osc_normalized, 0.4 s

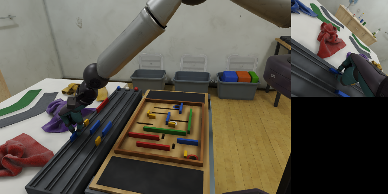R 767 -136 74, 0 0 -100, 93 -37 0, 0, tips 15 34 125, 16 53 126, 7 44 68, -10 41 61, -21 40 55. Base. Camera 561 451 481, -7 -89 -45, -99 11 -6

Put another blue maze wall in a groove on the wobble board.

[-0.060, -0.004, 0.141, 0.012, 0.014, -0.071, 1.00, 0.000, 0.000, 0.000, 0.000, 0.000, 0.000, 0.000, 0.000, 0.000, 0.000, 0.000, 0.000, 0.000, 0.000, 0.000, 0.000, 0.000, 0.000]
